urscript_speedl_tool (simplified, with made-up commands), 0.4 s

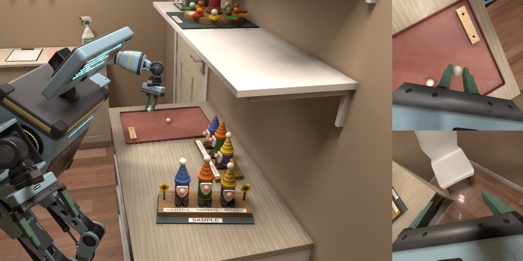R -312 653 689, 50 82 -28, -48 0 -88, 110. L -199 818 1734, -17 94 -28, -90 -4 44, 25. Base. Camera 920, 2 48 88, 100 -5 0

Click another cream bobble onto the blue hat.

right: speedl(in_tool([0.000, 0.000, 0.000, 0.00, 0.00, 0.00]), a=5)
right: rq_move(0)
left: speedl(in_tool([0.079, -0.278, -0.089, 0.35, -0.05, -0.85]), a=5)
left: rq_move(218)
set_base([0.000, 0.000, 0.000])
